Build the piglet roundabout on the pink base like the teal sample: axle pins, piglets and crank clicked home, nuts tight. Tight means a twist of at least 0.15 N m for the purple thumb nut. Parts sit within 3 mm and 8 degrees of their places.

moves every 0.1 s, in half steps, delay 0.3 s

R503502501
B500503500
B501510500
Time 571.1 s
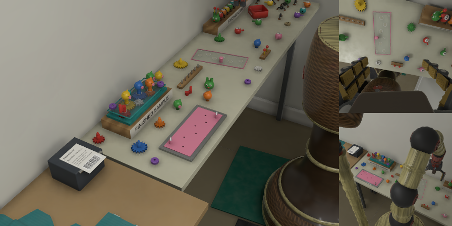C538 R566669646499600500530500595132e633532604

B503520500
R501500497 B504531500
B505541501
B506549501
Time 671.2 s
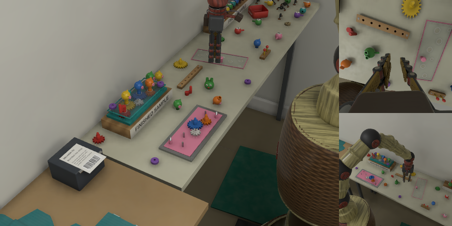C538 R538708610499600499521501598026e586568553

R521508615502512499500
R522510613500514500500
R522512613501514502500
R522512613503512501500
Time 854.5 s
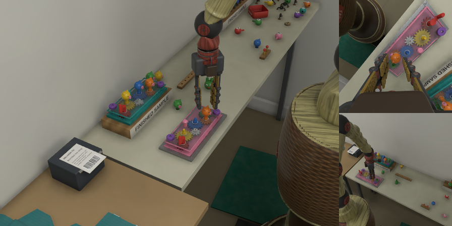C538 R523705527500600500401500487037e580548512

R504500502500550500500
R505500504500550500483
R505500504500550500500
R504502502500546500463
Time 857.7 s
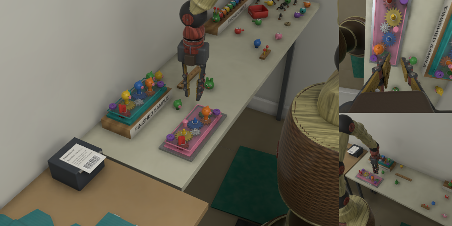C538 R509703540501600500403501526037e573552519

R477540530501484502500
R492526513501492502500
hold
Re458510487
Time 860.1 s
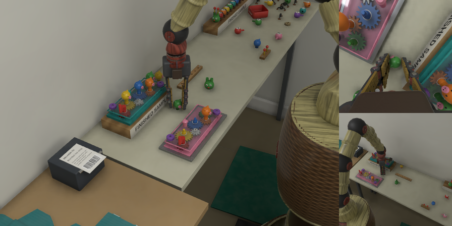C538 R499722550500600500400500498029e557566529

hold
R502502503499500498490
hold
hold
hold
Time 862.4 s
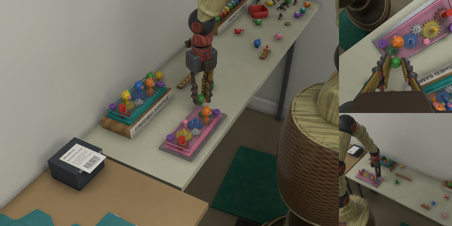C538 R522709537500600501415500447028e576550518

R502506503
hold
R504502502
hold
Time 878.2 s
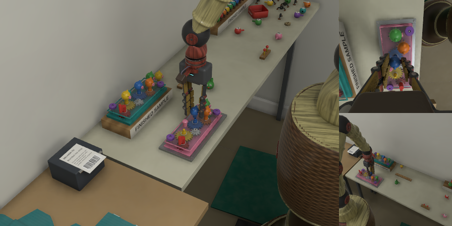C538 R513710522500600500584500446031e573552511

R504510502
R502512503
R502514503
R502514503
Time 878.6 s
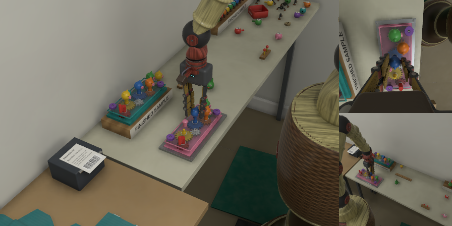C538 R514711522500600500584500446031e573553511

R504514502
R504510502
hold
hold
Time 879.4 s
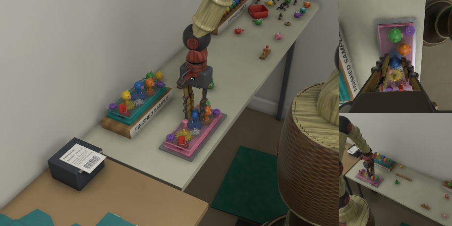C538 R514713522500600500584500446031e571554511

hold
hold
hold
hold
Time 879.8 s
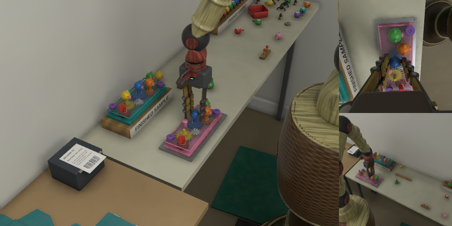C538 R514713522500600500584500446039e571554511

hold
R502480503
R502462503
R497458507
R496472508500500500500
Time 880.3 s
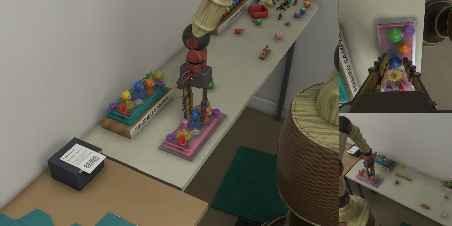C538 R514712522500600500584500446039e572554511

R494486509
hold
R502502503
R502502503500500500461
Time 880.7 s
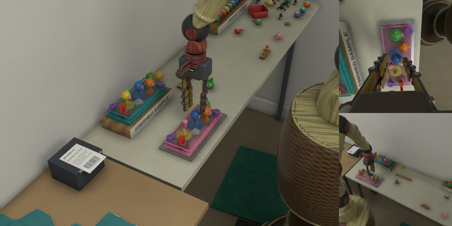C538 R513705523500600500584500446039e576550510

hold
hold
hold
hold
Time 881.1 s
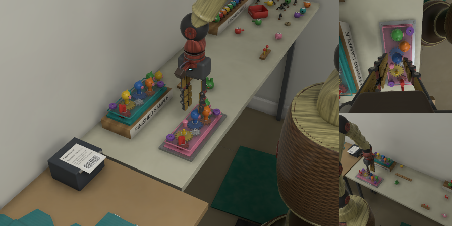C538 R512705523500600500584500446039e576551510

hold
hold
hold
hold
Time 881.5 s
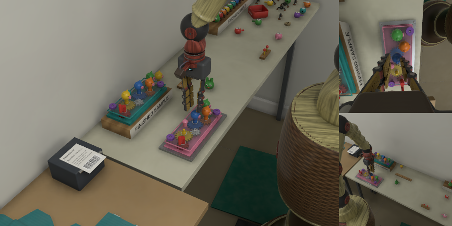C538 R512705523500600500584500446017e576551510

hold
hold
R504508502
R504514502
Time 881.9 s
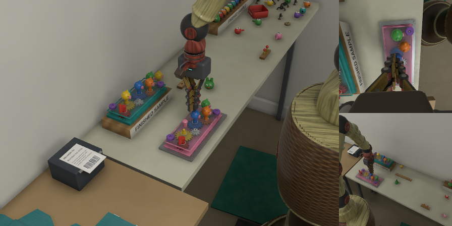C538 R512705523500600500584500446000e576551510

R504518502
R502518503
R502520503
R502526503
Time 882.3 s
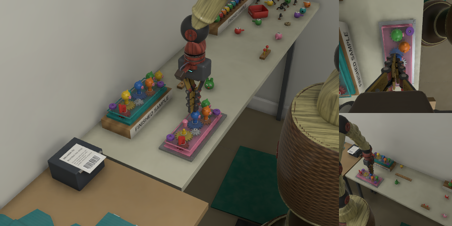C538 R513707523500600500584500446000e575551510

hold
R502526503
hold
hold
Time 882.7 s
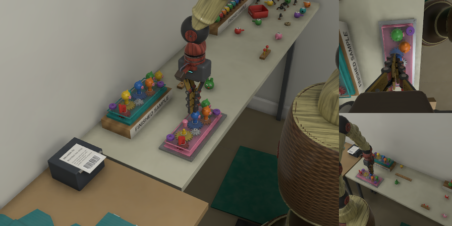C538 R512707523500600500584500446000e574552511

R502506503
R502488506
R498472518500492500500
R493462536501484502540
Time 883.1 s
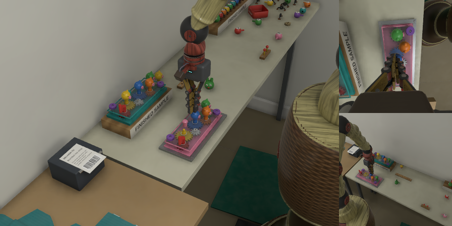C538 R512707523500600500584500446000e574552511

R483464562501470502540
R472472584503460501540
R463480596504452499540
R461490600504450499540
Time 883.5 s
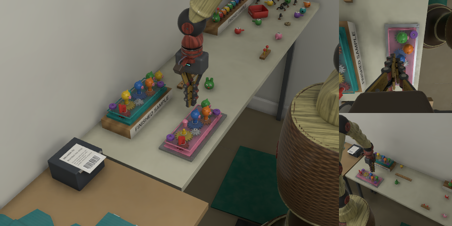C538 R510701529500600501590501456000e577550512

R461494600504450499540
R461496600506450501534
R463500599504448502500
R463504599504448502500
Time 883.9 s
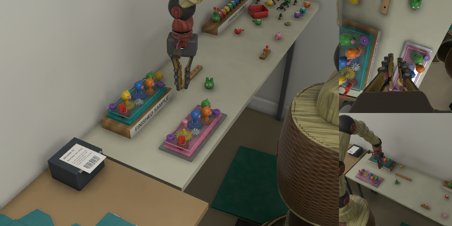C538 R502698549499600503599501488018e573553520

R462510602505448504500
R461514600505450504500
R461520598505450504500
R462528595505450504500
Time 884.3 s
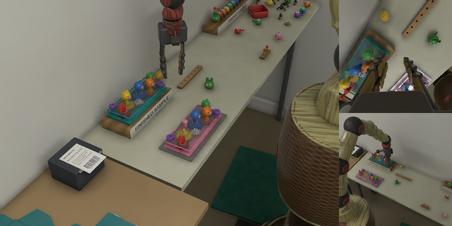C538 R493698569496600506597502525044e568559530

R468540589503454505500
R470550578503460505500
R480554554502472503500
R490550528502484503500
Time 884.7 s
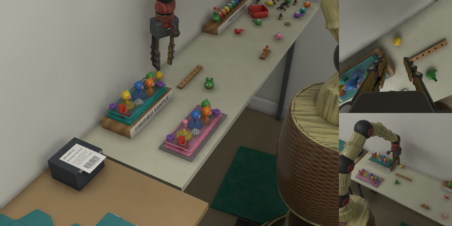C538 R484704591492599506581503559044e562569541

R497532509
R501512502501498502500
hold
hold
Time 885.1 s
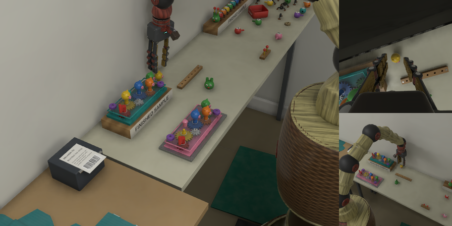C538 R481712596490599506574503567044e558577547

R503514501500494500500
R503526501500488500500
R503536501500490500500
R503538501
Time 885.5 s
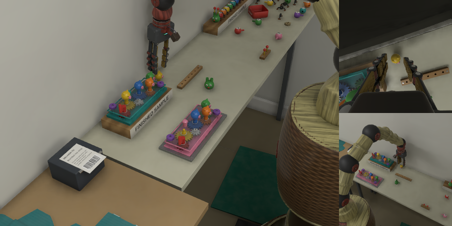C538 R482713596490599507573503568044e558577547

R504536499
R504532499
R502518503
hold
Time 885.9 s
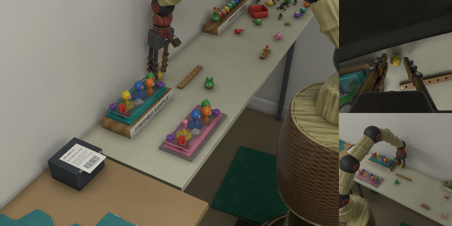C538 R482720596490599506570503571044e556581549

hold
R503500501500500500478
R503502501
hold
hold
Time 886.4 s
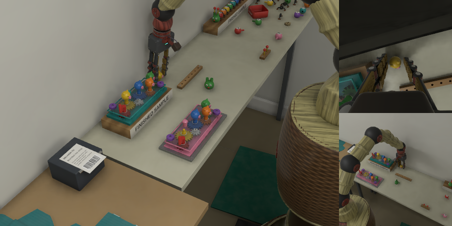C538 R482722596489599506570503571044e556582549

hold
hold
hold
hold
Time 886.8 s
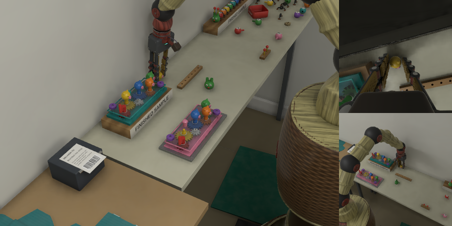C538 R482722596490599507570502571029e555582549

hold
R503502501498500501490
hold
hold
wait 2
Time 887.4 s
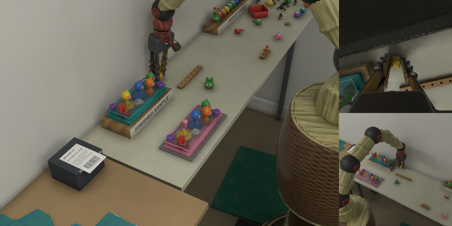C538 R482722596489599506570503571028e556582549

hold
hold
R504486502
R503466501
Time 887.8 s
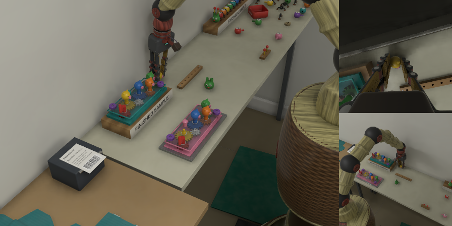C538 R482722596489599506570503571028e556582549

R505438497500500500500
R507420486
R511410466500502500500
R517412446499504498500
R522426425499506498500
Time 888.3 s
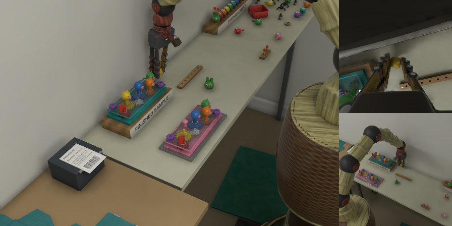C538 R482713595489599507570503571028e560575546

R525440411497508499500
R529460399497510499500
R529472395497510499500
R529486392497508499500
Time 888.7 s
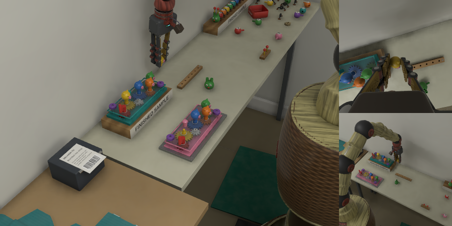C538 R485696583489599508572502569028e568561534

R531494391497508499500
R531502391497510499500
R531508391497510499500
R531516391497508499500
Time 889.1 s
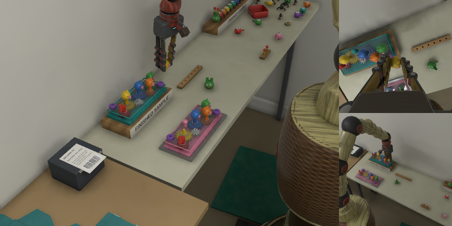C538 R491691560490599508577503564028e574553521

R529522392497508499500
R530530394497508499500
R530538396498510501500
R529546402498508501500
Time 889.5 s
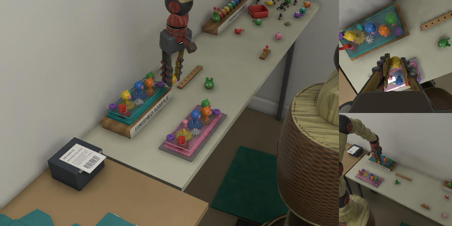C538 R496692537490599509581503559028e579549510

R525554411497508499500
R518558437e430536463
R513554465e428538471
R507538488e438534479
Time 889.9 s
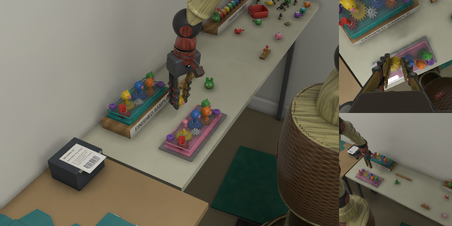C538 R502700516491599510584503553028e577550502

R503520498498500501500e452530482
R502506503e459524482
R502502503e460522483
Re460522483
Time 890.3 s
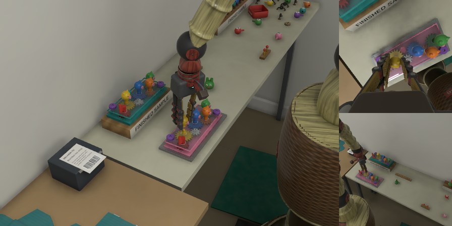C538 R503709508491599509585503552028e572553501

hold
hold
hold
hold
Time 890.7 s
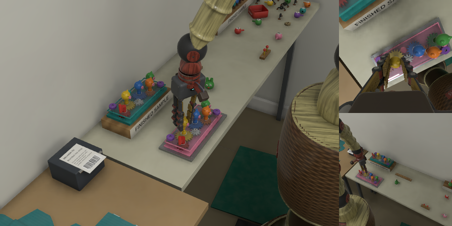C538 R504710508491599509585503552028e572553501

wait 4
R504502502
R506504501498502501500
R506508501
R504510502
R502512503
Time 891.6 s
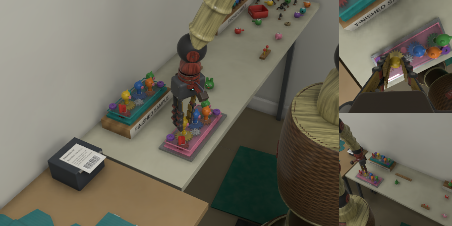C538 R504710508491599509586503551028e572553501

R502512503
R502512503
R502514503
hold
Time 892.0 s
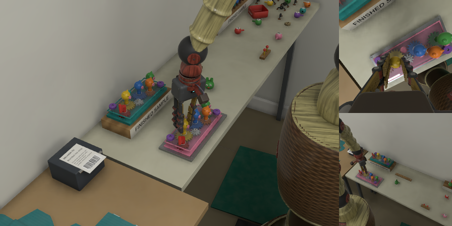C538 R504712508491599509586503551028e570554501

hold
R502504503499500498510
R502500503499500498509
hold
